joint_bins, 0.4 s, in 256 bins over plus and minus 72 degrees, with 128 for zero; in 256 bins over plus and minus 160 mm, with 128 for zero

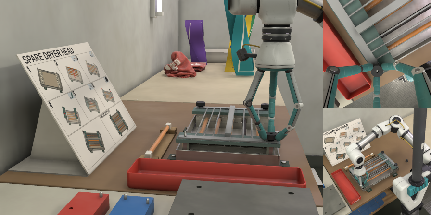R joints 123 -5 -100 95 -65 76 64, 344 206 66, 0 0 -100, -86 -51 0, 20, tips 0 -16 199, 14 8 199, -15 8 199. Torso joints 252. Camera 368 1149 325, 22 -95 -21, -97 -23 0

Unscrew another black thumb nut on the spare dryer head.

120 128 136 127 120 137 47 8 128 125 129 131 130 130 125 130 130 128
